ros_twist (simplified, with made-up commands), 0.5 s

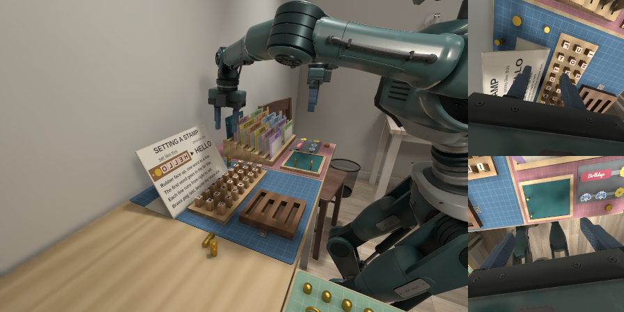R 331 -118 231, 0 0 -100, 0 -100 0, 110. L 583 61 173, 7 -2 -100, -100 2 -7, 49. Base. Camera 281 717 387, 35 -84 -40, -92 -38 -1

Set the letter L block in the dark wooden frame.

right_twist: {linear: {x: 0.000, y: 0.000, z: 0.000}, angular: {x: 0.00, y: 0.00, z: 0.00}}
right_gripper: {position: 0.110}
left_twist: {linear: {x: -0.063, y: -0.050, z: -0.168}, angular: {x: 0.02, y: 0.13, z: -0.12}}
left_gripper: {position: 0.026}
cmd_vel: {linear: {x: 0.000, y: 0.000}, angular: {z: 0.000}}
